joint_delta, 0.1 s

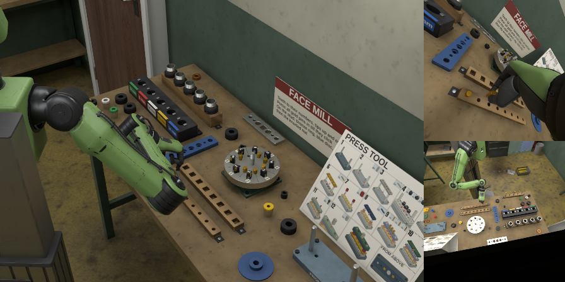R joints -23 46 134 -109 80, 291 -401 886, -14 -14 -98, 43 -90 6, 3, tips 15 33 124, 16 58 125, 7 45 64, -10 43 57. Torso joints 733. Base. Camera -1043 -579 2063, 78 3 -62, 4 -100 -1

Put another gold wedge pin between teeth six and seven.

R479590537524499497t501507498i501494498m500500500r500500500 B500500500
